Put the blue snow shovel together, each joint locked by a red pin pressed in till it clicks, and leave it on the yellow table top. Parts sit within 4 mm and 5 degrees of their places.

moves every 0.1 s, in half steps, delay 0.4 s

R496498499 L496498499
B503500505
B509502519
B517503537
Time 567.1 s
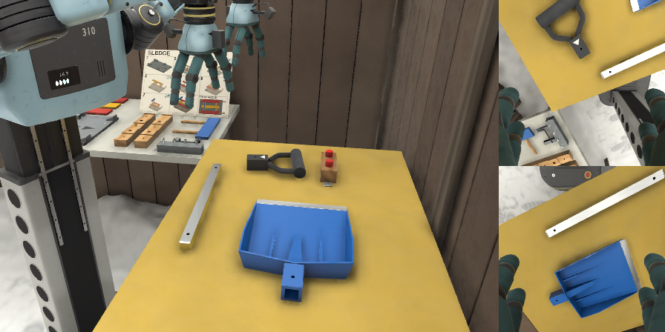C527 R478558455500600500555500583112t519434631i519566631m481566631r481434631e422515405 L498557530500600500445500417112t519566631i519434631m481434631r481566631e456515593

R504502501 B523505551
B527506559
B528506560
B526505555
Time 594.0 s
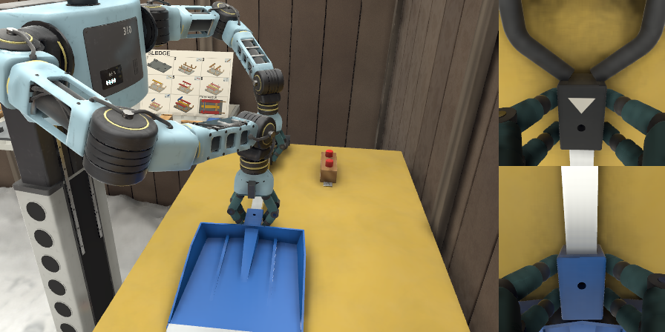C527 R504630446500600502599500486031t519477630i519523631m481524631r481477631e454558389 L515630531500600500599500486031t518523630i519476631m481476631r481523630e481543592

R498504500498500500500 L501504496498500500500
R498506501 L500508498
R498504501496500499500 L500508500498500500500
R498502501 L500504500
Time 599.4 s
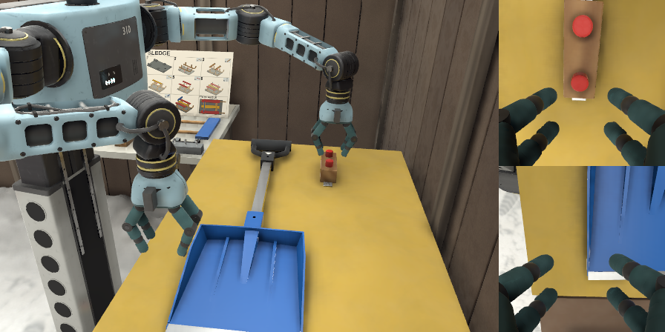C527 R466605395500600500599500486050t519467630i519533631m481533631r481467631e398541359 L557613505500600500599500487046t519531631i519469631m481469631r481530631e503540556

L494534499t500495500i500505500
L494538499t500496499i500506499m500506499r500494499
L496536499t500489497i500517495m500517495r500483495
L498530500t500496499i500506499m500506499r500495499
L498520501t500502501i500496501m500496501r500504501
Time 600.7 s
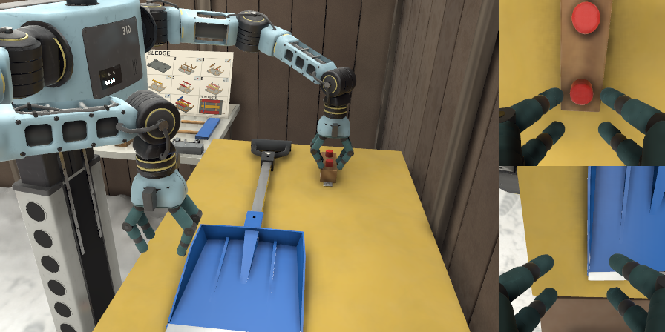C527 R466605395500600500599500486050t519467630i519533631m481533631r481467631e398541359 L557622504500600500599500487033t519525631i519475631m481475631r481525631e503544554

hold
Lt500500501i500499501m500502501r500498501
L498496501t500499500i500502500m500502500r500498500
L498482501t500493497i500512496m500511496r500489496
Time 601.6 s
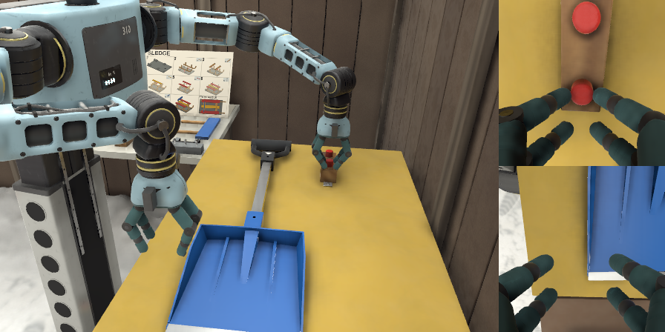C527 R466605395500600500599500486050t519467630i519533631m481533631r481467631e398541359 L557621504500600500599500487016t519516630i519484630m481488629r481512629e503543555

L448448451500530500500
L425468427500544500500
L408486412500554500500
L403492405500558502500
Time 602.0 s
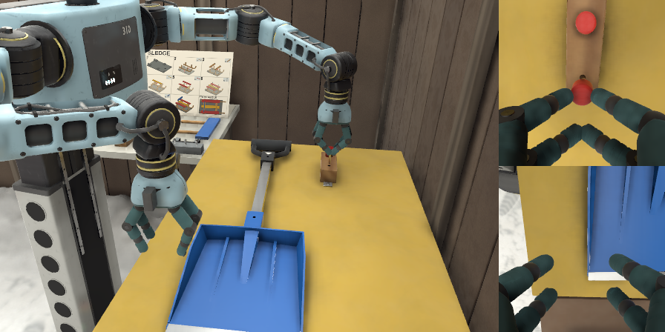C527 R466605395500600500599500486050t519467630i519533631m481533631r481467631e398541359 L556610503500600500599500485015t519515630i519485630m481494626r481506626e502538557

L402494404500560502500
L402496404500560502500e510494443
R500498502e502500500 L402496404500558500500e505492437
L402496404500558500500
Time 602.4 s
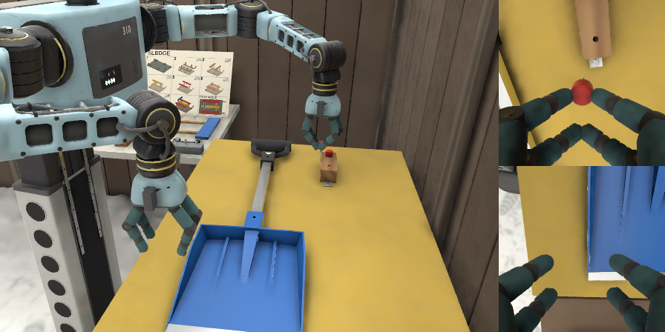C527 R466605395500600500599500486050t519467630i519533631m481533631r481467631e398541359 L543604491501600500591499459015t519515630i519485630m481494627r481506627e503536554

L402496404500558502500
L403494405500558502500
L403496405498558501500
L408498410498556501500
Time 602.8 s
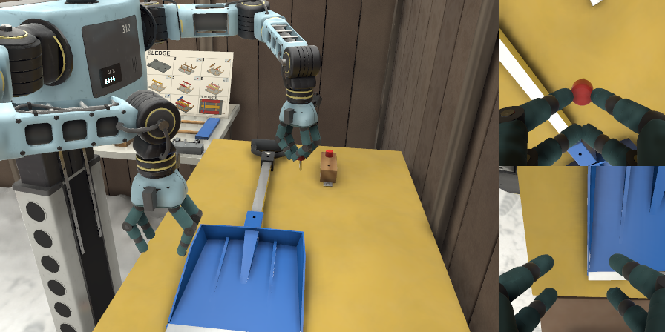C527 R466605395500600500599500486050t519467630i519533631m481533631r481467631e398541359 L526604473501600501571500429015t519515630i519485630m481494627r481506627e504535544

L423512426498546501500
L443526447498534500500
L466536471498520500500
L484538490
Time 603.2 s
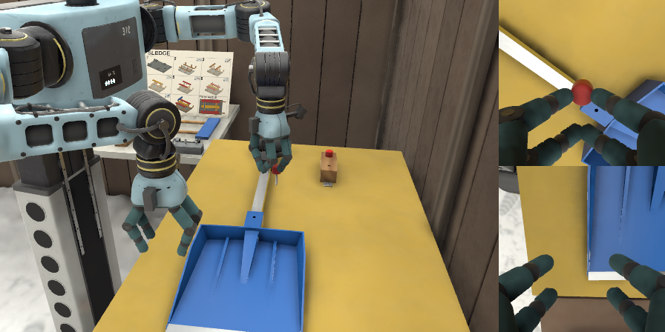C527 R466605395500600500599500486050t519467630i519533631m481533631r481467631e398541359 L509603456500600501541500409014t519515630i519485630m481494627r481506627e503535529

L494526501
hold
hold
hold
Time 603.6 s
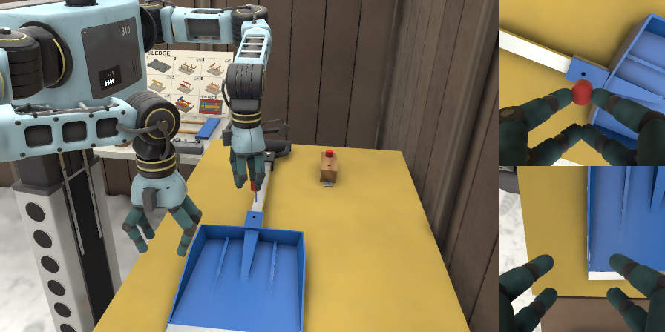C527 R466605394500600500599500486050t519467630i519533631m481533631r481467631e398541359 L499608446500600500522500402014t519515630i519485630m481494627r481506627e502538521

L501506504
L502514507
L500520508
L499522506
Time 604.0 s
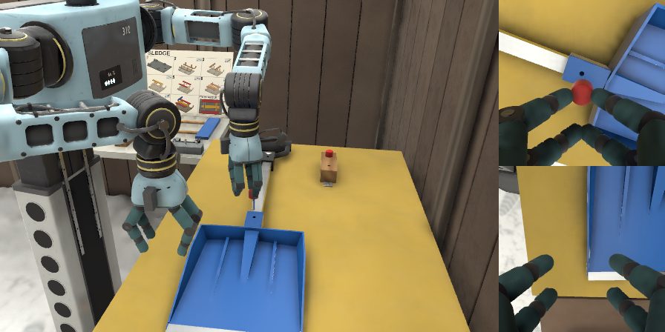C527 R466605395500600500599500486050t519467630i519533631m481533631r481467631e398541359 L499610446500600500522500402014t519515630i519485630m481494627r481506627e502539521

L499520504
L500516502
L500514502
L498514501
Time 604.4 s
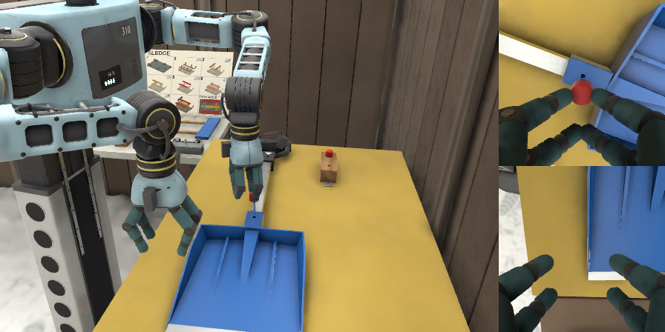C527 R466605395500600500599500486050t519467630i519533631m481533631r481467631e398541359 L499613447500600500522500402014t519515630i519485630m481494627r481506627e502540522

L497516503
L499516504
L499512504
hold
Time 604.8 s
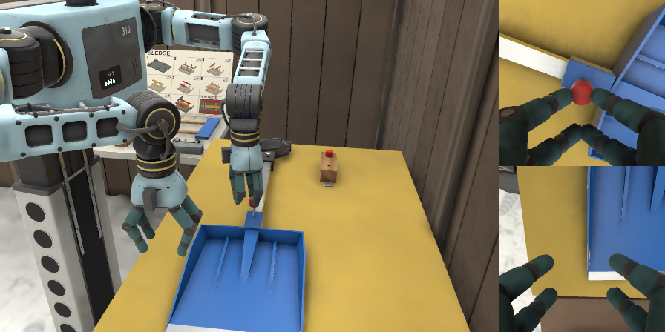C527 R466605395500600500599500486050t519467630i519533631m481533631r481467631e398541359 L499616447500600500522500402014t519515630i519485630m481494627r481506627e502542521

hold
hold
Lt499477489i500535478m500523484r500477485
L500504502t499468481i500546463m500534471r500466471
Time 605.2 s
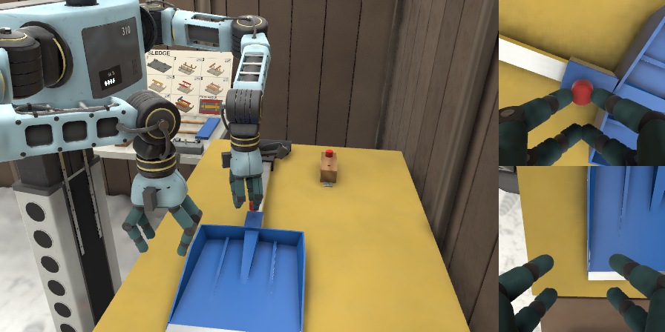C527 R466605395500600500599500486050t519467630i519533631m481533631r481467631e398541359 L499618447500600500522500402015t519515630i519485630m481494627r481506627e501543521

L499506504t500467480i500546461m500535469r500465470
L499510504
L499514504i500546460r500466470
L499520504
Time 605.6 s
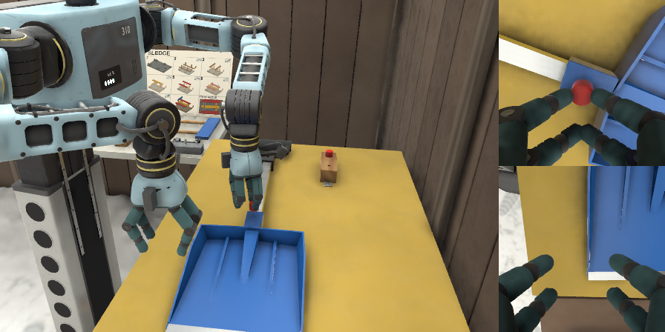C527 R466605395500600500599500486050t519467630i519533631m481533631r481467631e398541359 L499619447500600500522500402013t518515630i519485630m481495626r481505626e501543521

L499524506
L499526506
L499528506
L499534506t500467479i500546462
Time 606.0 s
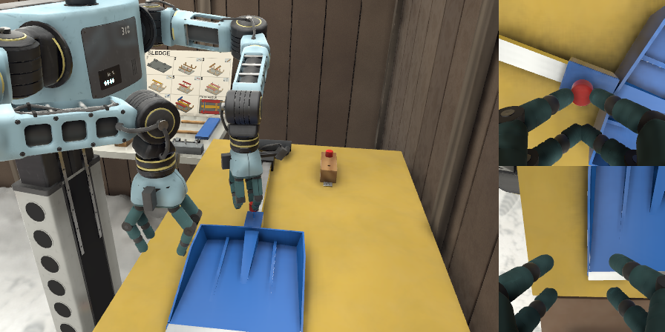C527 R466605395500600500599500486050t519467630i519533631m481533631r481467631e398541359 L499620447501600500522500402013t519514629i519485630m481495626r481504626e501544521

L501538506
L501538506
L499528506
L498526508
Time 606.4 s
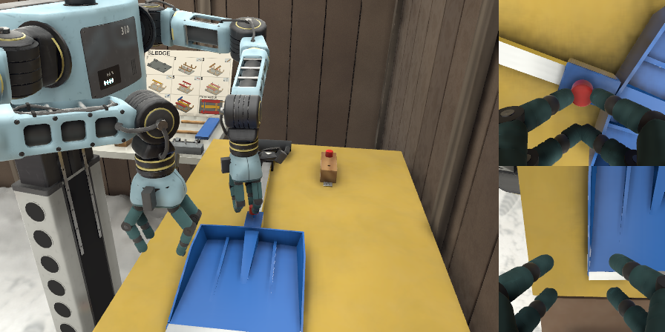C527 R465605395500600500599500486050t519467630i519533631m481533631r481467631e399541359 L499622447502600499522499402013t519515629i519485630m481495626r481504626e501545520

L498522508
L498512508
L498508508
L498508508
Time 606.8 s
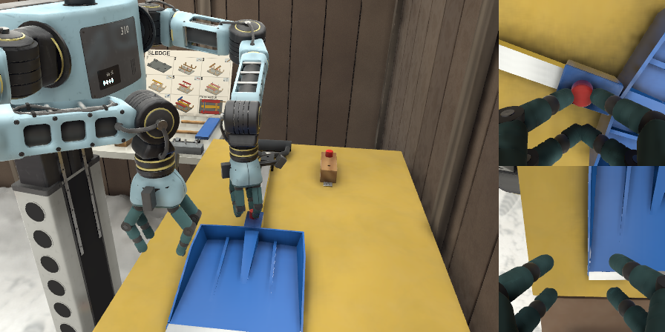C527 R465604395500600500599500486050t519467630i519533631m481533631r481467631e399541359 L499624447502600499522499402013t519515629i519486629m481495626r481504626e501546520

hold
hold
L499506506t500482491i500527485m500520487r500480487
L499502506t500501500i500501500m500501500r500501500
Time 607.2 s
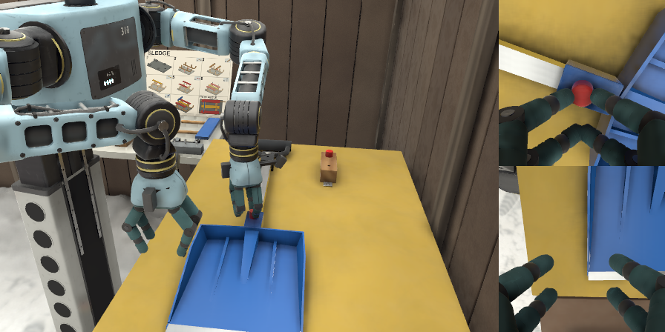C527 R466605394500600500599500486050t519467630i519533631m481533631r481467631e399541359 L499624447501600500521499402013t519515629i519486629m481495626r481504626e501546520

Lt500502500i500498500m500498500r500502500
L499500504t500503500i500496500m500496500r500504500
Lt500507500i500492500m500489501r500511501
Lt500509501i500491501m500486503r500513503
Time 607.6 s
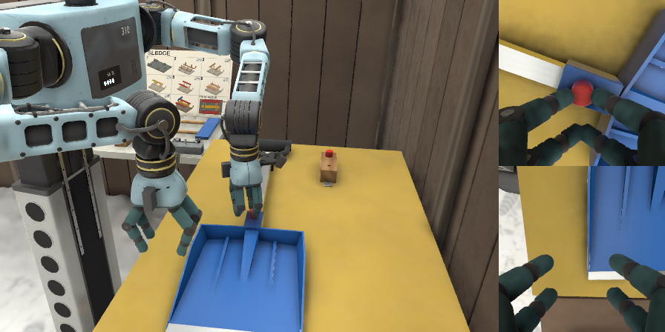C527 R466605395500600500599500486050t519467630i519533631m481533631r481467631e399541359 L499624447501600500522500402015t519516629i519485629m481494627r481505627e501546520

L497496503i500494501m500487503r500513503
L497492503t499502501i500497501m500491503r500509503
L500478502m500494502r500506502
L501460504r500504501
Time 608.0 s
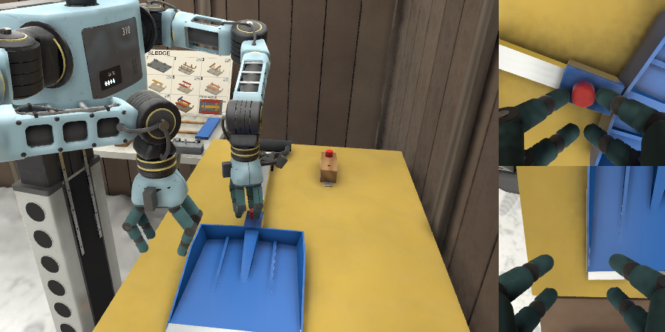C527 R466605395500600500599500486050t519467630i519533631m481533631r481467631e398541359 L499624447500600500522500402029t519523630i519478630m481485628r481515628e501546521

L505442512
L515432524
L535446552
L553466579
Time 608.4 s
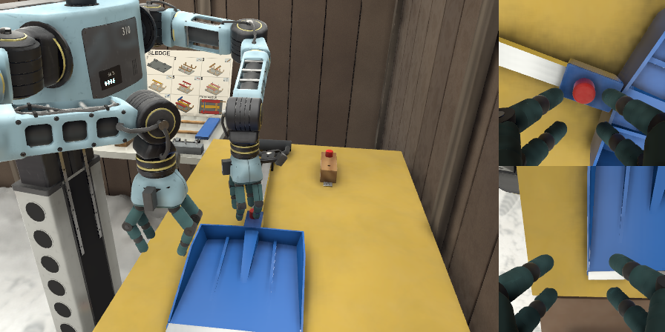C527 R466605395500600500599500486050t519467630i519533631m481533631r481467631e398541359 L499621447500600500522500402034t518526631i519475631m481476631r481523631e501545521

L569486599e512482585
L573496606
L575498608
L573498606
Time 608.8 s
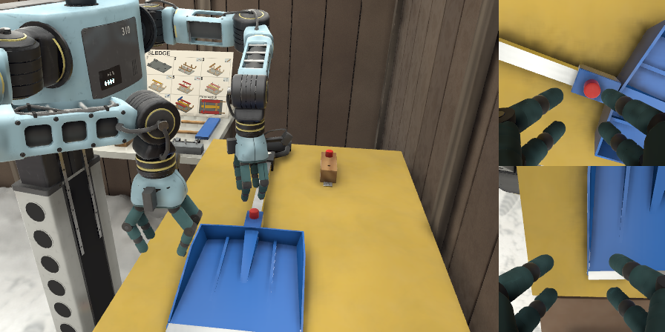C527 R466605394500600500599500486050t519467630i519533631m481533631r481467631e398541359 L505611455501600499522499402034t518525631i519475631m481476631r481525631e504539530

L573498606
L575500606
L575500608
L575500608
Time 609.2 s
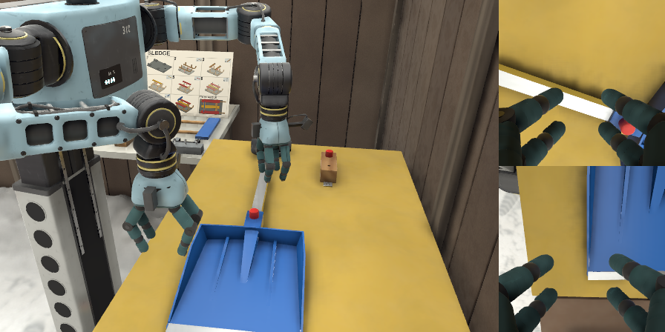C527 R466605395500600500599500486050t519467630i519533631m481533631r481467631e398541359 L517611471500600499522499402034t518525631i519475631m481476631r481525631e504538543

L573498606
L573498606
L573498606
L573500606
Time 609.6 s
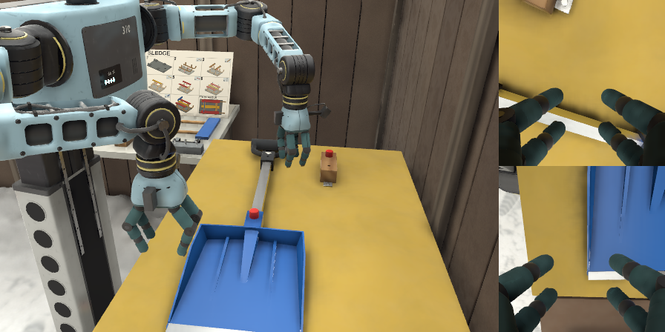C527 R466605395500600500599500486050t519467630i519533631m481533631r481467631e398541359 L532610492500600499522499402034t518525631i519475631m481476631r481525631e501538561

L570506601
L564516592
L546534566
L527548541e504516493
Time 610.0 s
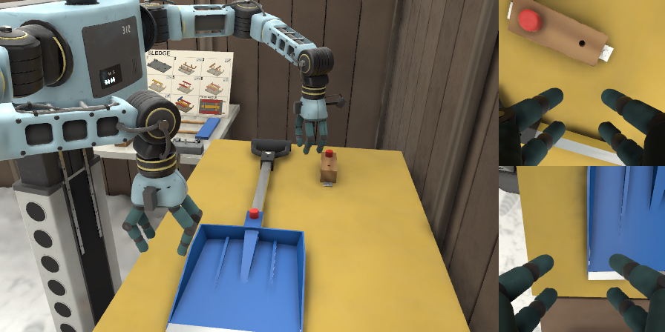C527 R466605395500600500599500486050t519467630i519533631m481533631r481467631e398541359 L546610511500600499522499402034t518525631i519475631m481476631r481525631e498538569

L512552517e505512487
L502546507e508514485
L498528500
hold
